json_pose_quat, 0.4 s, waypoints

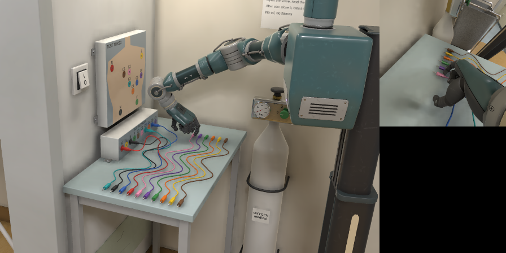R 423 -521 22, 1 -35 -94, -98 20 -8, 45, tips 15 6 122, 15 87 122, 7 44 74, -10 40 66, -22 39 60. Base. Camera 222 1074 656, 11 -93 -36, -99 -13 4
{"arm": {"position": [0.423, -0.521, 0.022], "rotation": [0.110, 0.617, -0.766, 0.143], "gripper": 0.045, "thumb": [0.015, 0.006, 0.122], "index": [0.015, 0.087, 0.122], "middle": [0.007, 0.044, 0.074], "ring": [-0.010, 0.040, 0.066], "little": [-0.022, 0.039, 0.060]}, "base": [0.000, 0.000, 0.000]}

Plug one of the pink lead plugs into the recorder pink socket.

{"arm": {"position": [0.423, -0.522, 0.019], "rotation": [0.109, 0.621, -0.763, 0.144], "gripper": 0.034, "thumb": [0.015, 0.014, 0.119], "index": [0.015, 0.080, 0.122], "middle": [0.006, 0.044, 0.072], "ring": [-0.010, 0.040, 0.064], "little": [-0.021, 0.039, 0.058]}}
